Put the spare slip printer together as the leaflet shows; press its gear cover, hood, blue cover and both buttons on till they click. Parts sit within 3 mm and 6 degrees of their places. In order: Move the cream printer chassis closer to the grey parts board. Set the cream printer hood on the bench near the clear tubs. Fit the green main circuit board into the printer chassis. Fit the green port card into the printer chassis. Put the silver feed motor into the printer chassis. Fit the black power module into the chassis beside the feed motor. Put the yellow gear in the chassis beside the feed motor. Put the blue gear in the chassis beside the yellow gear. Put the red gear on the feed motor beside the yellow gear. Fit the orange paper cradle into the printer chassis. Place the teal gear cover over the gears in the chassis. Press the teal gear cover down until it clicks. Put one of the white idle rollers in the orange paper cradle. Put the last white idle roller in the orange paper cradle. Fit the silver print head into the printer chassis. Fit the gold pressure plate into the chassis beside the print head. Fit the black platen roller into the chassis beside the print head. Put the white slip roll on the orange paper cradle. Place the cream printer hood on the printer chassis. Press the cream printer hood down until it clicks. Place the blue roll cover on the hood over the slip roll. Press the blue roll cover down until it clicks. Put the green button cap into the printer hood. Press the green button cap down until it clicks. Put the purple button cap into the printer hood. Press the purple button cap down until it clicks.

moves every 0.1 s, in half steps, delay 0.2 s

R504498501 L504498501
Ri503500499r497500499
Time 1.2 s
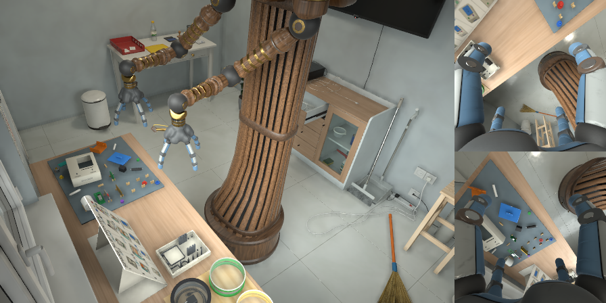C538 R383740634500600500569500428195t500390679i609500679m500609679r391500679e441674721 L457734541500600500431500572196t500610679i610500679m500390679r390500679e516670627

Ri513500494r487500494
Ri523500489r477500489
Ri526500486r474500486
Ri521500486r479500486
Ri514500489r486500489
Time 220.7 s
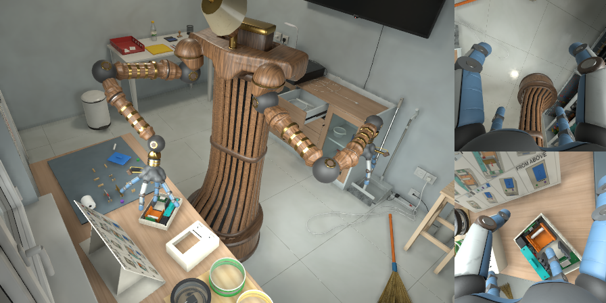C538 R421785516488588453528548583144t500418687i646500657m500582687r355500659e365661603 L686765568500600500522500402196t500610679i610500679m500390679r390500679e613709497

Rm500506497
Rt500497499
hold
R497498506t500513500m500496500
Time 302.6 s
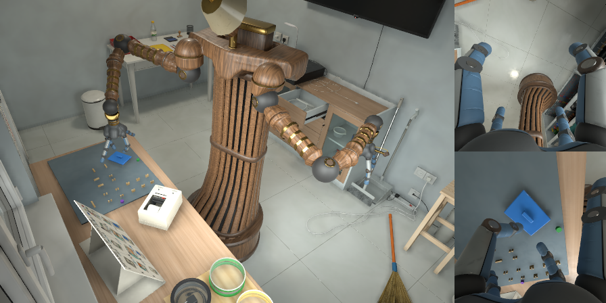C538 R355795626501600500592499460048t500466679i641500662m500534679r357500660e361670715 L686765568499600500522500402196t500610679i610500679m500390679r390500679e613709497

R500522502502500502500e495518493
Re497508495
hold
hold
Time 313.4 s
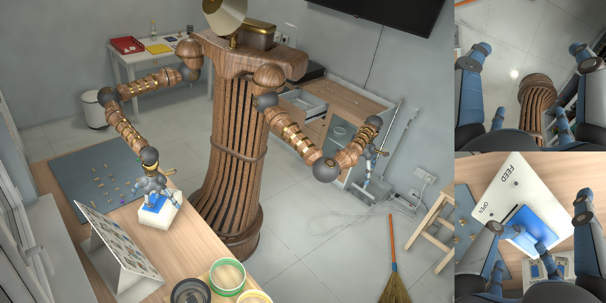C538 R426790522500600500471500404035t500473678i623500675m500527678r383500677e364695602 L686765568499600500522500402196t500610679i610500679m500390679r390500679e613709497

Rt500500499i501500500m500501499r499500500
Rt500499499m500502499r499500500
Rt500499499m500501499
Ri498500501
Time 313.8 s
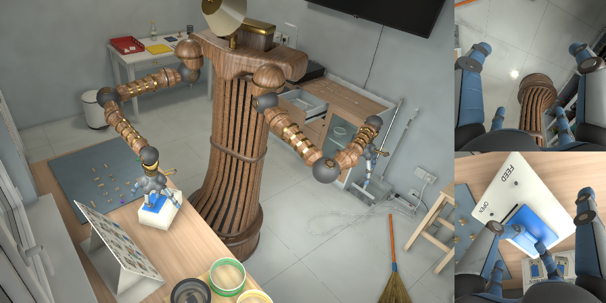C538 R426789522500600500471500404037t500471679i624500674m500528679r383500677e364695603 L686765568500600500522500402196t500610679i610500679m500390679r390500679e613709497

R500496502t500499500i503500499m500501500r495500497
R500488502i504500498
R499478504i507500496r491500495
R494474515t500499501i510500493m500501501r485500491
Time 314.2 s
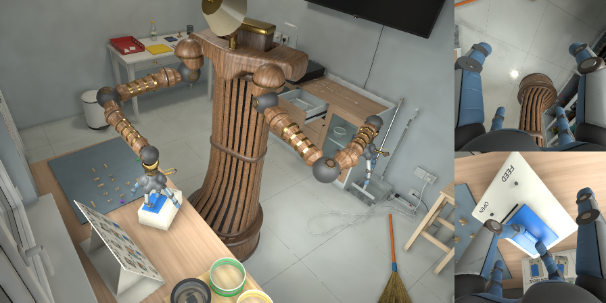C538 R426789522500600499471499404040t500470678i624500674m500529678r382500676e364695603 L686765568500600500522500402196t500610679i610500679m500390679r390500679e613709497

R487476532t500501501i519500485m500499501r477500484e485480522
R473482563t500503501m500497501e471478548
R463490588t500505500m500495500r489500491
R455496603502502500500t500505500m500495500
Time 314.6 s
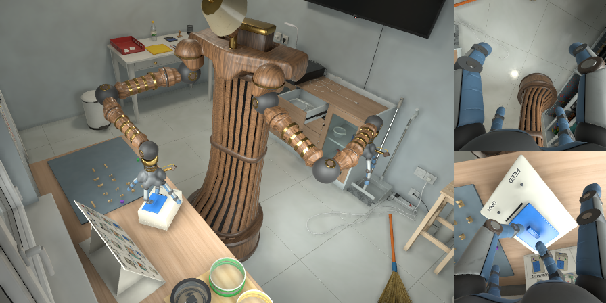C538 R425784525500600499471499404042t500469679i634500668m500531679r365500666e362692606 L686765568499600500522500402196t500610679i610500679m500390679r390500679e613709497

R454500610502502500500t500501499i503500497m500498499e459492599
R454500610t500504498i501500499m500493497r502500502e465484602
R454500610t500501500i502500498m500499500r499500500e470484607
R452500610502502500500t500503499i502500498m500495498r502500502e475484614
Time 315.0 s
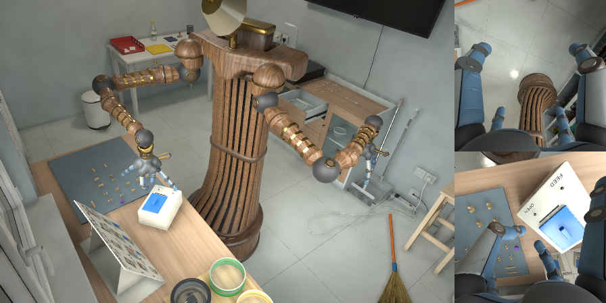C538 R416783546499600499470499404031t500475679i643500660m500526679r354500658e352689626 L686765568499600500522500402196t500610679i610500679m500390679r390500679e613709498

R451500612t500505498i498500502m500493497r505500504e483484617
R454500610t500506497i494500505m500492496r510500508e491482618
R454504610i492500506r509500507e496480623
R452506610t500495502i506500495m500506503r492500493e506478628
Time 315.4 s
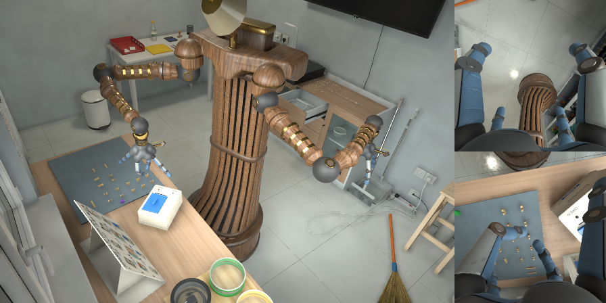C538 R405783571499600499470499405022t500478677i641500662m500520676r358500661e347685653 L686765568499600500522500402196t500610679i610500679m500390679r390500679e613709497

R452510610502502500500t500497502i507500494m500503502r489500491e516482628
R452514608t500501500i502500498m500498499r493500495e524480623
R454522608i493500505m500494497r503500502e531478618
R454532605t500498502i505500495m500504503r494500494
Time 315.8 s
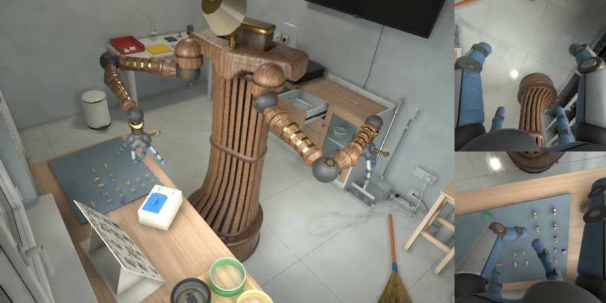C538 R394785598499600499469499405022t500478677i642500661m500520676r361500664e350680690 L686765568499600500522500402196t500610679i610500679m500390679r390500679e613709497

R457546599t500498501i509500492m500504502r494500494
R468562578502502502500t500496502m500507504r492500493
R478568555t500498501
R488560529i507500494
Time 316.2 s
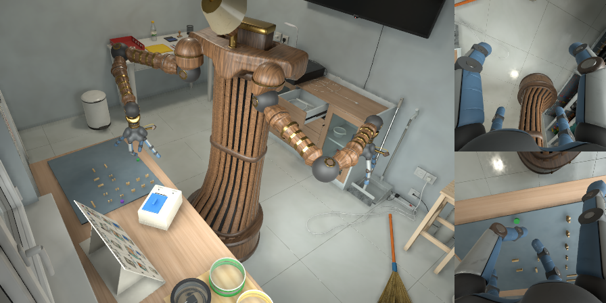C538 R385792619499600499469499405021t500479678i637500665m500520677r358500661e357679709 L686765568499600500522500402196t500610679i610500679m500390679r390500679e613708497

R495540509500500500500
R500520502i503500497
Ri504500496
Ri504500496
